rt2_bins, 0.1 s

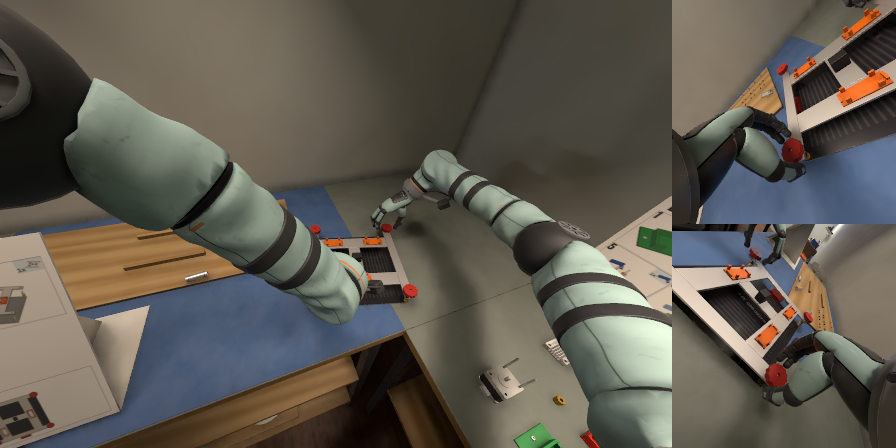R 629 -284 50, 0 1 -100, 9 100 1, 39, tips 13 14 104, 20 65 105, 5 65 106. L 448 -50 49, 0 0 -100, -96 -26 0, 39, tips 13 -14 104, 20 -65 105, 5 -66 106. Base. Head -12 30. Camera 191 -21 483, 72 -18 -66, -20 -98 4

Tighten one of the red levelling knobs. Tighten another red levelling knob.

0 128 127 128 127 128 127 166 128 130 128 128 127 128 128 126 128 128 127 128 128 128 127 162 128 127 128 128 129 128 128 129 128 128 128 128 128 128
